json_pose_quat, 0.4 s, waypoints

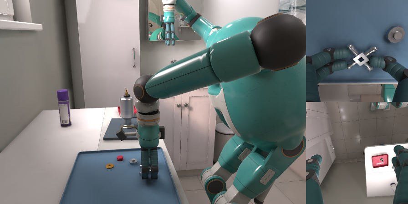R 275 -343 329, 0 0 -100, 0 100 0, 126, tips 0 -75 146, 12 74 147, -12 74 147. L 431 349 6, 0 0 -100, -2 -100 0, 34, tips 0 29 130, 12 -19 131, -12 -24 131. Base. Camera 469 931 374, -8 -96 -28, -100 9 0
{"right": {"position": [0.275, -0.343, 0.329], "rotation": [0.001, 0.001, 1.000, 0.000], "gripper": 0.126, "thumb": [0.000, -0.075, 0.146], "index": [0.012, 0.074, 0.147], "middle": [-0.012, 0.074, 0.147]}, "left": {"position": [0.431, 0.349, 0.006], "rotation": [0.002, 1.000, -0.012, 0.000], "gripper": 0.034, "thumb": [0.000, 0.029, 0.130], "index": [0.012, -0.019, 0.131], "middle": [-0.012, -0.024, 0.131]}, "base": [0.000, 0.000, 0.000]}

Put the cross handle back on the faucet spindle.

{"left": {"position": [0.431, 0.349, 0.010], "rotation": [-0.001, 1.000, -0.012, 0.003], "gripper": 0.017, "thumb": [0.000, 0.023, 0.129], "index": [0.012, -0.017, 0.129], "middle": [-0.012, -0.019, 0.130]}, "base": [0.000, -0.001, 0.000]}
